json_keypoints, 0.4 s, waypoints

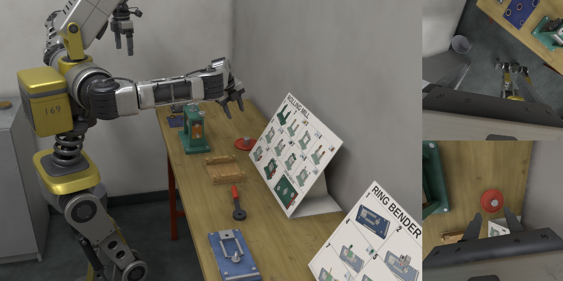R 604 -75 153, 36 1 -93, 93 -9 36, 49. L 339 342 342, 0 0 -100, 0 -100 0, 110. Base. Camera -307 -1277 815, 49 74 -46, 83 -55 1
{"right": {"points": [560.7, -75.5, 265.4, 571.5, -71.9, 141.1, 635.8, -77.8, 165.7]}, "left": {"points": [338.9, 342.4, 462.4, 338.9, 277.3, 342.5, 338.7, 407.3, 342.4]}, "base": [0.0, 0.0, 0.000]}

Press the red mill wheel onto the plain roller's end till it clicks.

{"right": {"points": [567.8, -81.7, 253.3, 586.8, -93.0, 130.4, 645.8, -68.6, 156.6]}, "base": [0.2, 0.0, 0.000]}
